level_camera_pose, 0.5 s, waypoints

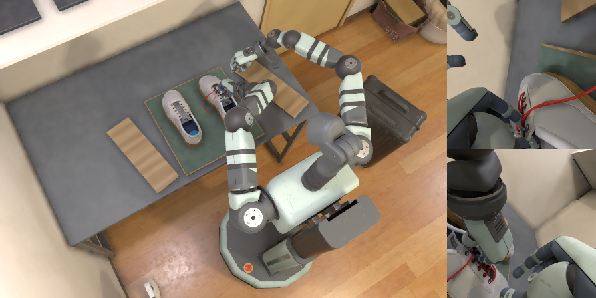R 136 1327 825, -28 95 -13, -92 -30 -26, 8, tips 13 24 104, 13 54 105, 6 36 62, -8 34 56. L 80 1403 754, -46 87 -17, 43 5 -90, 1, tips 12 -29 104, 13 -50 106, 5 -37 63, -8 -34 56. Base. Camera 2260, 6 94 35, 100 -6 0
R534832456472595487408470474008t500500500i500500500m500500500r500500500 L520851438454587483543505410001t500500500i500500500m500500500r500500500 B500500500

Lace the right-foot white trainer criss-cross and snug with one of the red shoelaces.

R534832456472595487408469475008i500499500r500500499 L520852438455588483543505410002
